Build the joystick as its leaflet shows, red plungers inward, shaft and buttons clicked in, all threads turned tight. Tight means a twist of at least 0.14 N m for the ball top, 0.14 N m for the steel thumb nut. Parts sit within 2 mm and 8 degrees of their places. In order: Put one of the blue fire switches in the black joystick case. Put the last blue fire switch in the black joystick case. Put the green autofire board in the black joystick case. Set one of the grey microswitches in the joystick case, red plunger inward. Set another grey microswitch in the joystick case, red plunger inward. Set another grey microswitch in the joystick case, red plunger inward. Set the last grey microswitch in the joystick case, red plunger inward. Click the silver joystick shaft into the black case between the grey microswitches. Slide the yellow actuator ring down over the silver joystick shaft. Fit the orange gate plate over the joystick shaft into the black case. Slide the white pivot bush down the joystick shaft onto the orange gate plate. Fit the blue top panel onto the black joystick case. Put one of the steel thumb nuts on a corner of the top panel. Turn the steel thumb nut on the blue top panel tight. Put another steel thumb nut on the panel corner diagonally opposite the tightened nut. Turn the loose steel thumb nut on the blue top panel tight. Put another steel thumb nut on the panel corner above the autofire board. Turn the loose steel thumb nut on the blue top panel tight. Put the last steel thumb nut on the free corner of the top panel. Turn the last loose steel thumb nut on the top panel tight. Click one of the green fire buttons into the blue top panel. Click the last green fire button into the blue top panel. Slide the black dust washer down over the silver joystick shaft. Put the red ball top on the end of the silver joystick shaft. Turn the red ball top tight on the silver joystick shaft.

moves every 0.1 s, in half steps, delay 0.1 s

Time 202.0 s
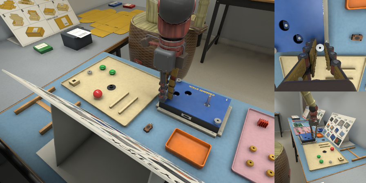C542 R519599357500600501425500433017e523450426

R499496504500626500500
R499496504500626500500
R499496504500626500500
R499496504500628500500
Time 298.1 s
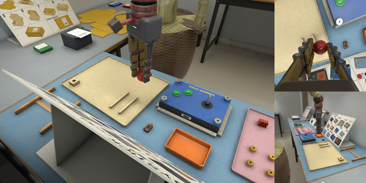C542 R504580361498600501562501422031e519441439

R631498477499436496500
R632498475500436498500
R629500476500436498500
R619508478500440498500
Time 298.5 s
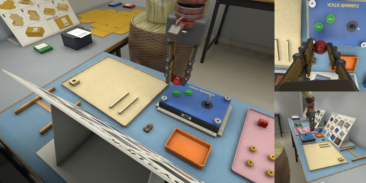C542 R531580355499600500590501457031e529442436

R603512482499448498500
R573516489499464498500
R543516494499478498500
R519516498
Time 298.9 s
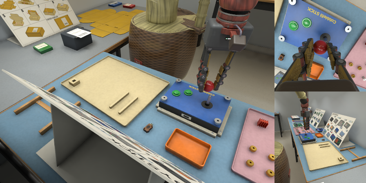C542 R552583351499600500600501491031e537446431

R506510499500496498500
R501506502
hold
hold
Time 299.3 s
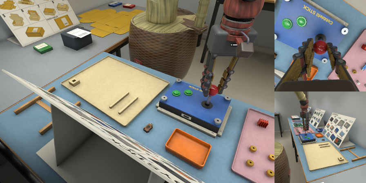C542 R554586350500600501600500496031e538447428

hold
R501498504
hold
R501502504
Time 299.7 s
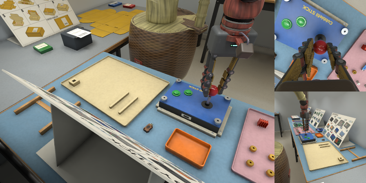C542 R554586350500600501600500496031e538447428

R501502504
R501504504498500500500
R499502504
hold
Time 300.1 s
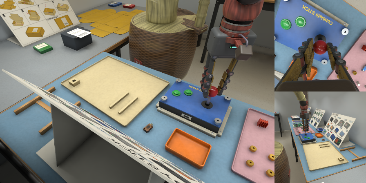C542 R554587351500600500600500496031e538448428

hold
R500500502500548500500
R499500504500598500500
R499500504500626500500
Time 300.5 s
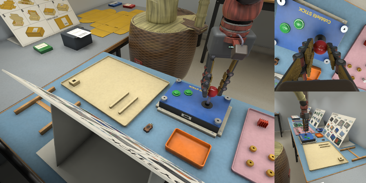C542 R554587350500600500597500475031e538448428

R499500504500628500500
R500500502500628500500
R499500504500628500500
R501500504500628500500
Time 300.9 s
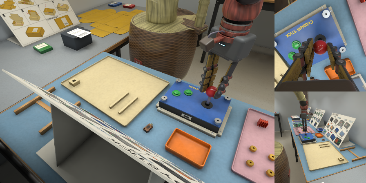C542 R554587351500600500541500409031e538448428

R501500504500628500500
R500500502500628500500
R500500502500628500500
R500500502500628500500
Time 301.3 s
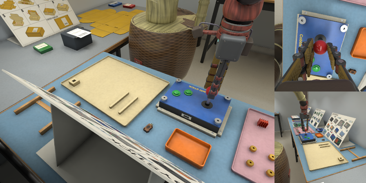C542 R554587351500600501445500417031e539448428

R500500502498628500500
R500500502498628500500
R500500502500628500500
R500500502500628500500
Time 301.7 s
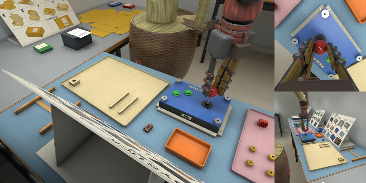C542 R554587351500600501402500480031e539448428

R500500502500628500500
R500498502500628500500
R500498502500628500500
R499498504500628500500
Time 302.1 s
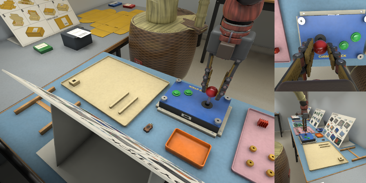C542 R554587351500600501423499564031e539448428

R499498504500628500500
R499498504500628500500
R499498504500626500500
R499498504500626500500
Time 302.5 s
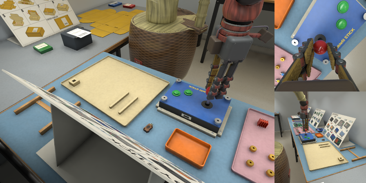C542 R554587351500600501503499600031e538448428

R499498504500626500500
R499498504500626500500
R499498504500620500500
R499498504500578500500
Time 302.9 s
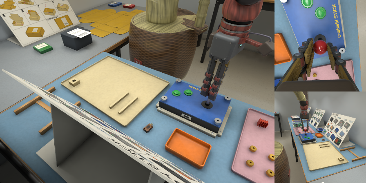C542 R554587351500600500579500561031e538448428

R499498504500534500500
hold
hold
R499498504500494500510
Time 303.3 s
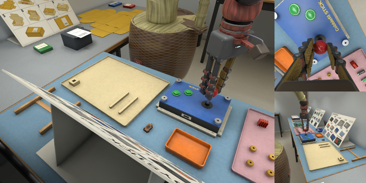C542 R554587351500600500592500539031e538448428

R499498504500492500500
R499498504500492500500
R499498504500488500500
R501498504500448500500
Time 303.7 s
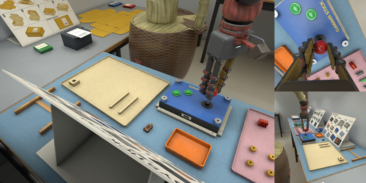C542 R554587351500600500590500543032e538448428

R501496502500404500500
R502496500500378500500
R500496502500374500500
R500496502500374500500
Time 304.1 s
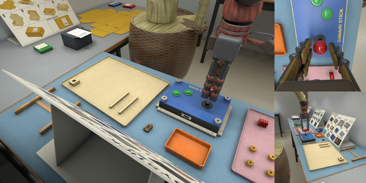C542 R554588351500600501544499590041e538448428

R499496504500374500500
R501496504500372500500
R501496504500372500500
R500496502500374500500
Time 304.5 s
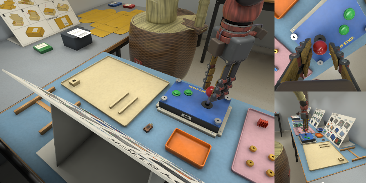C542 R554588351500600501458499591041e539448428

R500496502500374500500
R500496502500374500500
R499496504500374500500
R499498504500374500500
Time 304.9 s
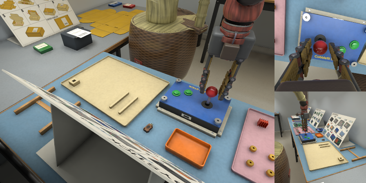C542 R554587351499600501401499513041e539448428

R499498504500374500500
R500496502500374500500
R500496502500374500500
R501496502500372500500
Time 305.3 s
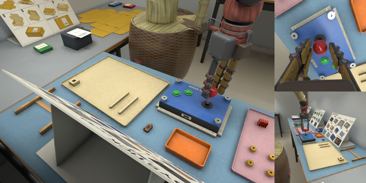C542 R554587351499600501428500431041e539448428

R501496504500372500500
R501496502500374500500
R500496502500374500500
R500498502500374500500
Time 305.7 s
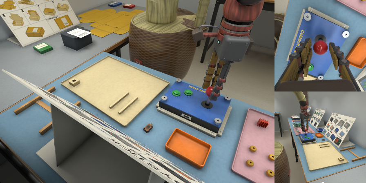C542 R554587351499600500498500400041e539448428

R500496502498374500500
R499496504498374500500
R499496504500374500500
R501498502500374500500
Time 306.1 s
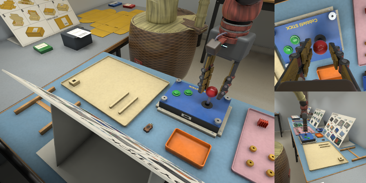C542 R554587351500600500577500436041e538448428

R502498500500382500485
R501496502500426500500
R499496504500476500500
hold
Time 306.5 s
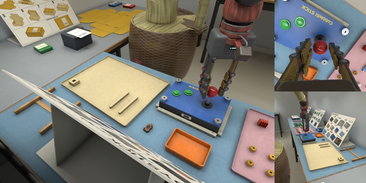C542 R554588350500600500600500496041e539448428

R499496504500512500500
R501496502500550500500
R500496502500596500500
R500496502498622500500
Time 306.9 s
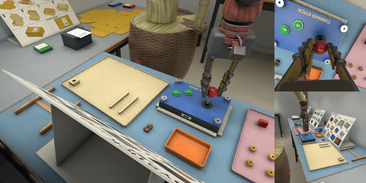C542 R554588351500600500593500463032e539448428

R500496502498626500500
R500496502500626500490
R500496502500626500500
R500496502500626500500
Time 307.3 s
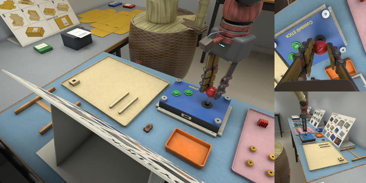C542 R554588351500600500540500408032e539448428

R499496504500626500500
R499496504500628500500
R499496504498628500500
R499496504500626500500
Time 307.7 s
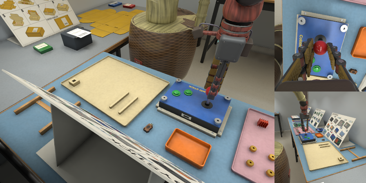C542 R554588351500600500453500412031e539448428

R499496504500626500500
R499496504500628500500
R499496504500628500500
R499496504500626500500
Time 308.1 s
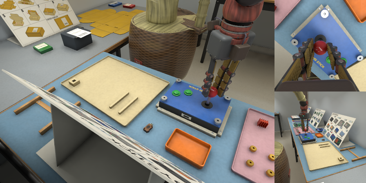C542 R554588351500600501402500482031e539448428

R499496504500626500500
R501496504500626500500
R501496504500626500500
R501496504500626500500
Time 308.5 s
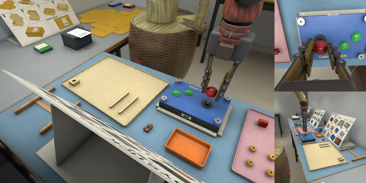C542 R554588351500600501424499565031e538448428

R501496504500628500500
R501496504500628500500
R501496504500626500500
R501496502500626500500
